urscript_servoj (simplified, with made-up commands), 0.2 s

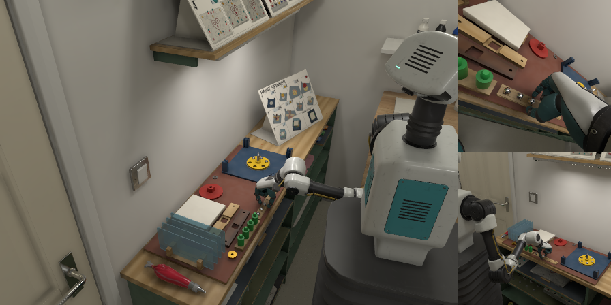R joints -13 18 117 1 -69 27, 377 -328 32, 0 0 -100, 95 -31 0, 14, tips 15 27 125, 15 67 126, 7 44 74, -10 41 66, -22 39 60. Torso joints 443. Base. Camera 192 762 970, 24 -81 -54, -96 -28 -1
servoj([-0.2266, 0.3055, 2.0436, 0.0137, -1.2112, 0.4790])
rq_move(219)
set_thumb([0.015, 0.027, 0.125])
set_index([0.015, 0.067, 0.126])
set_middle([0.007, 0.044, 0.074])
set_ring([-0.010, 0.041, 0.066])
set_little([-0.022, 0.039, 0.060])
set_torso([0.443])
set_base([0.000, 0.000, 0.0000])

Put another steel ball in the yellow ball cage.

rq_move(240)
set_thumb([0.015, 0.032, 0.125])
set_index([0.016, 0.061, 0.126])
set_middle([0.006, 0.044, 0.074])
set_little([-0.021, 0.039, 0.060])
set_base([0.000, 0.000, 0.0001])
